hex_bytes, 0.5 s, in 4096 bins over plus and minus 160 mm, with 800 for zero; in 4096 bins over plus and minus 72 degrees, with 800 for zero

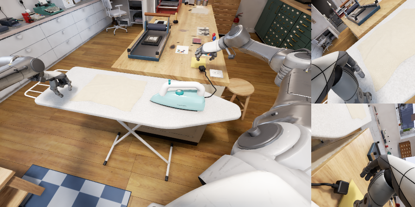R 313 431 804, 12 84 53, -97 0 22, 58, tips 13 13 133, 25 87 135, 7 88 135, -11 88 131. L -478 480 544, -1 100 -3, -30 -3 -95, 25, tips 14 -22 134, 17 -79 135, 7 -47 80, -10 -43 72. Camera 1414, 0 72 69, 100 0 0

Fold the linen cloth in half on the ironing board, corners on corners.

7F27FA7F28008008006FB7F77E78087F98278068007CE7ED8007E27FD800800800800800800C22800800800800800800800800800800800800
